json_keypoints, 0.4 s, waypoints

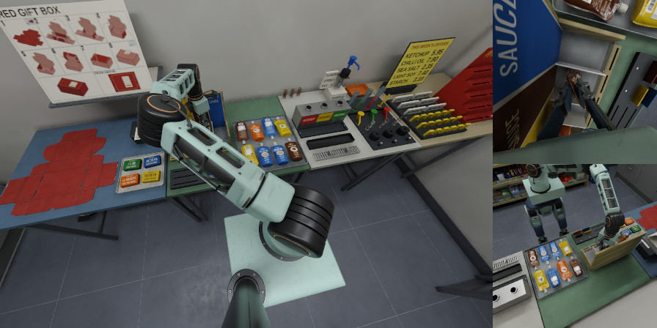R 616 210 115, 0 0 -100, -88 -47 0, 14. Base. Camera -15 121 758, 49 -10 -87, -20 -98 0
{"arm": {"points": [616.2, 209.4, 235.0, 631.3, 217.9, 115.0, 601.2, 201.7, 114.9]}, "base": [0.0, 0.0, 0.000]}

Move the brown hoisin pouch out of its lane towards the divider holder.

{"arm": {"points": [615.4, 212.4, 246.5, 629.7, 220.6, 126.5, 601.0, 205.1, 126.5]}, "base": [0.0, 0.1, 0.000]}
